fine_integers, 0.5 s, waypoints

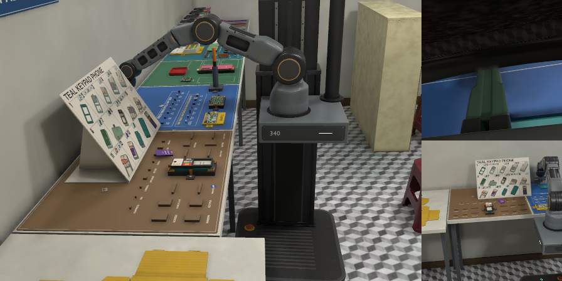R 36 -673 21, 2 -43 -90, -100 -4 0, 0. Base. Camera 1521 -44 580, -90 -16 -41, -14 99 -6
3608,-67260,2105,20158,-19428,4562,0,0,0,0

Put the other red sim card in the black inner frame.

4061,-67104,1758,20142,-19438,4569,45,-9,0,-1
